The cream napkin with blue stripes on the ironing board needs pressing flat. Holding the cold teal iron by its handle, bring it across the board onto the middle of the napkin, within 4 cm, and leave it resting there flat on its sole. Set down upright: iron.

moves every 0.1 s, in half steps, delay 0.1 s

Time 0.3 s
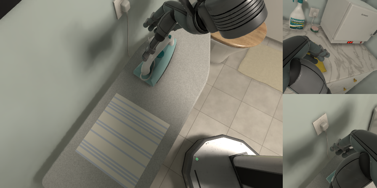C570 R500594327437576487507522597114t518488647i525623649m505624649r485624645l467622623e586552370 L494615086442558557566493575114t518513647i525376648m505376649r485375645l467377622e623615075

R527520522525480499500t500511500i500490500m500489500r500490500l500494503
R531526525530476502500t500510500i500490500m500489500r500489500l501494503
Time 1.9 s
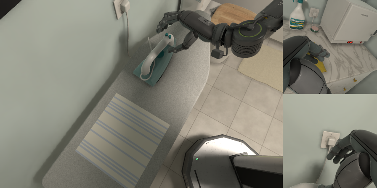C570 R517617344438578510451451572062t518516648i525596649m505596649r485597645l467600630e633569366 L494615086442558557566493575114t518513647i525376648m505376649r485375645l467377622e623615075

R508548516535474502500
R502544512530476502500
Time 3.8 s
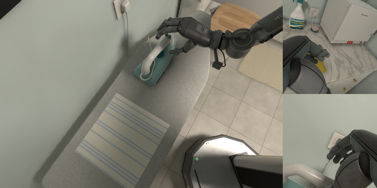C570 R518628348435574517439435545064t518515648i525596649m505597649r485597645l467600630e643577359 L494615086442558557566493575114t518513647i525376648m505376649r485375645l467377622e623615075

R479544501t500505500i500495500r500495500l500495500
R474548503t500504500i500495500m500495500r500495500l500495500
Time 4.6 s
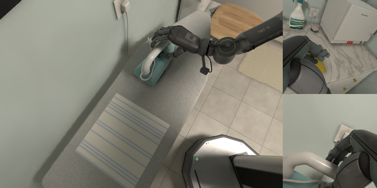C570 R511639349434573517439435545041t518525648i525583649m505584649r485584645l467586630e641590352 L494615086442558557566493575114t518513647i525376648m505376649r485375645l467377622e623615075

Rt500504500i500495500m500496500r500495500l500495500
Rt500504500i500495500m500496500r500495500l500495500
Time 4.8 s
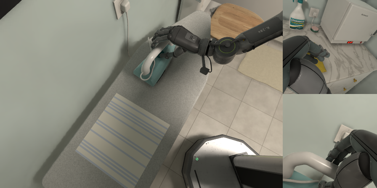C570 R511639349434573517439435545038t518527648i525581649m505583649r485582645l467584630e641590352 L494615086442558557566493575114t518513647i525376648m505376649r485375645l467377622e623615075

Rt500504500i500501500m500496500r500495500l500495500
Rt500504500i500501500m500496500r500495500l500495500
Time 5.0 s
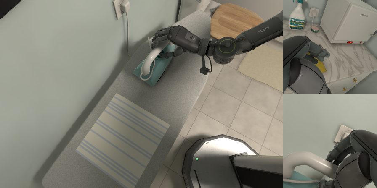C570 R511639349434573517439435545033t518529648i525580650m505580649r485579645l467581630e640590352 L494615086442558557566493575114t518513647i525376648m505376649r485375645l467377622e623615075

Rt500504500m500496500r500495500l500495500
Rt499504500m500495500r500499500l500495500
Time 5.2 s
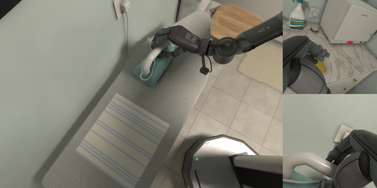C570 R511639349434573517439435545030t518531648i525581649m505578649r485576645l467578630e640590352 L494615086442558557566493575114t518513647i525376648m505376649r485375645l467377622e623615075

Rt499504500m500501500l501500500
Rt500504500m500501500l501501500
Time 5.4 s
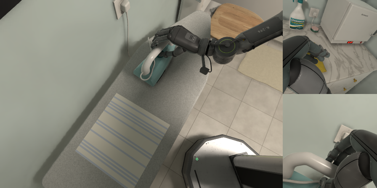C570 R511639350434573517439435545027t518534648i525581650m505576649r485575645l466576630e640589352 L494615086442558557566493575114t518513647i525376648m505376649r485375645l467377622e623615075

Rt500504500
Rt500505500
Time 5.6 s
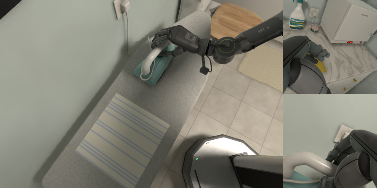C570 R511639349434573517439435545025t518536648i525581650m505578649r485576645l467577630e640589352 L494615086442558557566493575114t518513647i525376648m505376649r485375645l467377622e623615075

Rt500505498i500495499m500498499r500498499l500499500
Rt502516495i500489498m500494498r500496499l500498500
Rt503527490i499484496m500491497r500495498
R504498499t503529489i499485495l500497499
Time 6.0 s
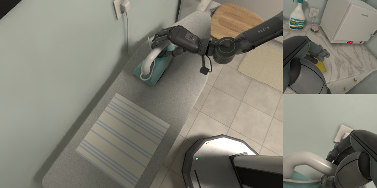C570 R511639350434573517439435545022t518538648i525579649m505577649r485575645l467577630e640589352 L494615086442558557566493575114t518513647i525376648m505376649r485375645l467377622e623615075

R504490499t503529489i499484495m500492497r501496499l501497499
R503476497
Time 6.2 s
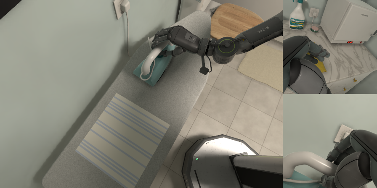C570 R511639350434573517439435544020t518539647i525578649m505575649r485574644l467576630e640590352 L494615086442558557566493575114t518513647i525376648m505376649r485375645l467377622e623615075

R501456491
R497438480i500486496l500499500
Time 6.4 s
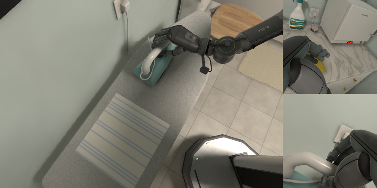C570 R511639350434574517439435545020t518538648i524577649m504574648r486573644l468575630e640589353 L494615086442558557566493575114t518513647i525376648m505376649r485375645l467377622e623615075

R493434470
R492438462
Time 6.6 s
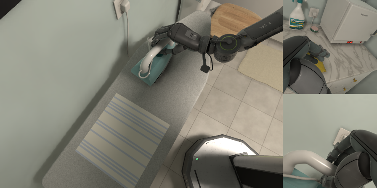C570 R510634348434573517439435545020t519538648i525577649m504574648r486572644l468574630e640586355 L494615086442558557566493575114t518513647i525376648m505376649r485375645l467377622e623615075

R494454468t502531488r500497499l500499500
hold
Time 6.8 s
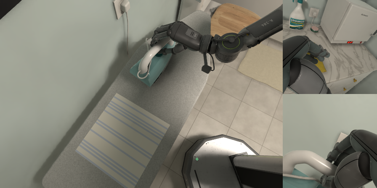C570 R509630346434573517439435545020t519538648i525577649m504574648r486572644l467575630e638585356 L494615086442558557566493575114t518513647i525376648m505376649r485375645l467377622e623615075

R501484491500498500500
hold
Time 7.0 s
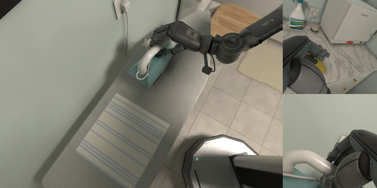C570 R509628344434573517439435545020t519538648i525577649m504574648r485572644l467574630e637585356 L494615086442558557566493575114t518513647i525376648m505376649r485375645l467377622e623615075

hold
hold
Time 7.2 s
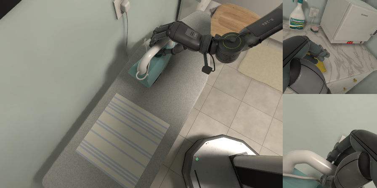C570 R509628344434573516439435545020t519537648i525577649m504574648r485572644l468574630e637584357 L494615086442558557566493575114t518513647i525376648m505376649r485375645l467377622e623615075

hold
hold
